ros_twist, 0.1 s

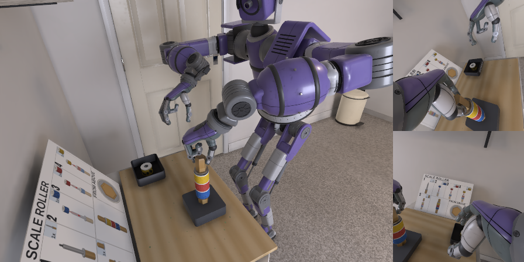R 483 72 236, 14 40 -90, 99 -11 11, 58, tips 15 10 124, 24 83 125, 6 83 125, -10 40 66. L 506 293 214, 0 1 -100, -72 70 1, 12, tips 16 -28 124, 15 -65 125, 6 -45 63, -10 -43 56. Base. Camera 712 745 607, -35 -78 -51, -90 44 -7

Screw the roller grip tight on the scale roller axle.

right_twist: {linear: {x: 0.000, y: 0.000, z: 0.000}, angular: {x: 0.00, y: 0.00, z: 0.00}}
right_gripper: {position: 0.058}
right_thumb: {thumb_x: 0.000, thumb_y: 0.000, thumb_z: 0.000}
right_index: {index_x: 0.000, index_y: 0.000, index_z: 0.000}
right_middle: {middle_x: 0.000, middle_y: 0.000, middle_z: 0.000}
right_ring: {ring_x: 0.000, ring_y: 0.000, ring_z: 0.000}
left_twist: {linear: {x: 0.006, y: -0.001, z: 0.000}, angular: {x: -0.03, y: 0.00, z: -1.67}}
left_gripper: {position: 0.000}
left_thumb: {thumb_x: 0.000, thumb_y: 0.000, thumb_z: 0.000}
left_index: {index_x: 0.000, index_y: 0.000, index_z: 0.000}
left_middle: {middle_x: 0.000, middle_y: 0.000, middle_z: 0.000}
left_ring: {ring_x: 0.000, ring_y: 0.000, ring_z: 0.000}
cmd_vel: {linear: {x: 0.000, y: 0.000}, angular: {z: 0.00}}
